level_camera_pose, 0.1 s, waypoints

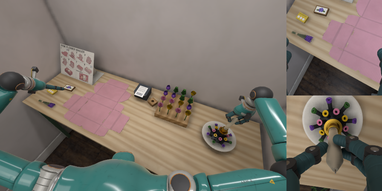R 494 660 364, 3 100 4, 99 -3 -16, 10, tips 0 -17 145, 12 6 146, -12 14 146. L -539 512 502, -18 77 62, 97 23 -1, 126, tips 0 75 145, 12 -74 147, -12 -74 147. Base. Camera 898, -1 76 64, 100 2 0
R624665341503600504599497484010t500500500i500500500m500500500 L365628375482577562597523499126t500500500i500500500m500500500 B500500500

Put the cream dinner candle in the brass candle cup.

R624665341503600504599497484000t500502499i500499499m500498499 L365628375483576563597523499126
